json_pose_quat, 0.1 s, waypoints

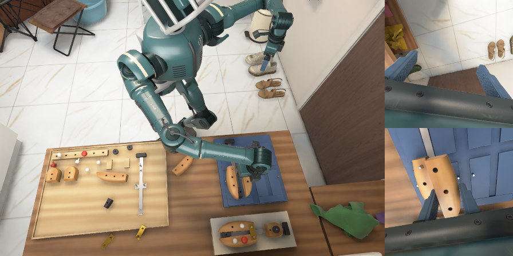R 607 -136 860, -1 1 -100, 61 80 0, 37. L 317 322 981, -1 0 -100, -39 92 0, 110. Base. Camera 618 -482 1756, -32 34 -89, 70 71 2
{"right": {"position": [0.607, -0.136, 0.860], "rotation": [0.006, -0.320, -0.947, -0.003], "gripper": 0.037}, "left": {"position": [0.317, 0.322, 0.981], "rotation": [0.004, 0.199, -0.980, 0.000], "gripper": 0.110}, "base": [0.000, 0.000, 0.000]}

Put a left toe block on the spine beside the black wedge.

{"right": {"position": [0.606, -0.137, 0.848], "rotation": [0.007, -0.322, -0.947, -0.002], "gripper": 0.001}}
